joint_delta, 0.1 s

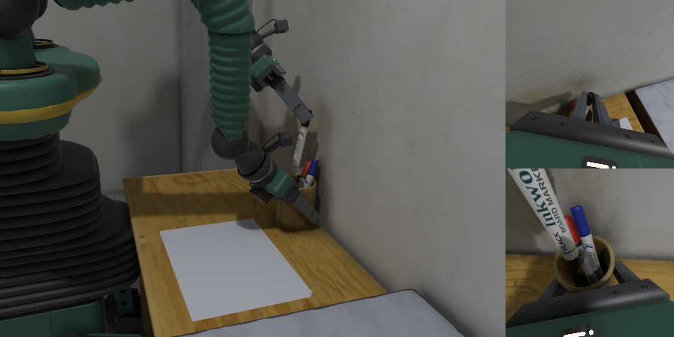R joints 22 71 16 108 163 37 -20, 591 -194 34, 68 18 -71, 26 -97 0, 82. L joints 3 61 54 95 66 -27 88, 595 -183 241, 54 -46 -71, -52 -84 14, 14. Torso joints 441. Camera 156 -997 463, 35 87 -35, 93 -36 3

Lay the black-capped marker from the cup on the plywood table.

R501498500502500499500492 L470465446500504539539494 T499
